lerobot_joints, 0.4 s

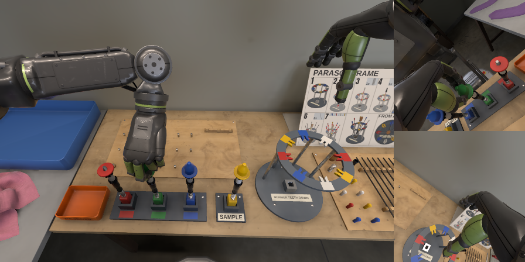R joints 108 63 -69 120 -96 97 -125, 423 -253 411, 0 0 -100, 100 0 0, 96, tips 15 -12 123, 21 106 124, 4 106 125, -13 107 122, -28 104 102. L joints 96 29 -94 104 129 -104 -113, 327 114 237, 0 0 -100, 98 -18 0, 16, tips 16 -31 124, 24 -63 125, 6 -60 125, -10 -43 56, -22 -42 51. Torso joints 419. Base. Head 0 49. Camera 101 -1 619, 66 0 -75, 0 -100 0
{"right_j1.pos": 108.2, "right_j2.pos": 63.0, "right_j3.pos": -69.4, "right_j4.pos": 119.6, "right_j5.pos": -95.5, "right_j6.pos": 97.5, "right_j7.pos": -125.2, "right_grip.pos": 100, "right_thumb_x.pos": 14.9, "right_thumb_y.pos": -12.0, "right_thumb_z.pos": 123.1, "right_index_x.pos": 21.1, "right_index_y.pos": 105.7, "right_index_z.pos": 124.2, "right_middle_x.pos": 3.9, "right_middle_y.pos": 106.3, "right_middle_z.pos": 125.3, "right_ring_x.pos": -12.6, "right_ring_y.pos": 106.7, "right_ring_z.pos": 121.6, "right_little_x.pos": -28.2, "right_little_y.pos": 104.4, "right_little_z.pos": 102.2, "left_j1.pos": 96.4, "left_j2.pos": 29.4, "left_j3.pos": -93.8, "left_j4.pos": 103.7, "left_j5.pos": 128.8, "left_j6.pos": -103.9, "left_j7.pos": -113.0, "left_grip.pos": 16, "left_thumb_x.pos": 15.8, "left_thumb_y.pos": -30.7, "left_thumb_z.pos": 123.8, "left_index_x.pos": 23.8, "left_index_y.pos": -63.0, "left_index_z.pos": 124.8, "left_middle_x.pos": 5.7, "left_middle_y.pos": -59.7, "left_middle_z.pos": 124.7, "left_ring_x.pos": -10.0, "left_ring_y.pos": -43.3, "left_ring_z.pos": 55.9, "left_little_x.pos": -21.9, "left_little_y.pos": -41.8, "left_little_z.pos": 51.0, "t1.pos": 419.0, "forward.pos": 0.0, "left.pos": 0.0, "turn_left.pos": 0.0, "pan.pos": -0.1, "tilt.pos": 48.7}

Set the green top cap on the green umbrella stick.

{"right_j1.pos": 108.3, "right_j2.pos": 62.7, "right_j3.pos": -69.4, "right_j4.pos": 119.5, "right_j5.pos": -95.5, "right_j6.pos": 97.5, "right_j7.pos": -125.1, "right_grip.pos": 100, "right_thumb_x.pos": 14.9, "right_thumb_y.pos": -12.0, "right_thumb_z.pos": 123.1, "right_index_x.pos": 21.1, "right_index_y.pos": 105.6, "right_index_z.pos": 124.3, "right_middle_x.pos": 3.9, "right_middle_y.pos": 106.3, "right_middle_z.pos": 125.3, "right_ring_x.pos": -12.6, "right_ring_y.pos": 106.7, "right_ring_z.pos": 121.6, "right_little_x.pos": -28.2, "right_little_y.pos": 104.3, "right_little_z.pos": 102.2, "left_j1.pos": 102.4, "left_j2.pos": 24.5, "left_j3.pos": -100.8, "left_j4.pos": 104.5, "left_j5.pos": 128.3, "left_j6.pos": -105.8, "left_j7.pos": -127.6, "left_grip.pos": 22, "left_thumb_x.pos": 16.0, "left_thumb_y.pos": -27.0, "left_thumb_z.pos": 123.9, "left_index_x.pos": 23.7, "left_index_y.pos": -66.3, "left_index_z.pos": 124.9, "left_middle_x.pos": 5.7, "left_middle_y.pos": -62.8, "left_middle_z.pos": 124.7, "left_ring_x.pos": -10.2, "left_ring_y.pos": -42.8, "left_ring_z.pos": 55.5, "left_little_x.pos": -21.5, "left_little_y.pos": -41.8, "left_little_z.pos": 51.0, "t1.pos": 418.9, "forward.pos": 0.0, "left.pos": 0.0, "turn_left.pos": 0.0, "pan.pos": -0.1, "tilt.pos": 48.7}
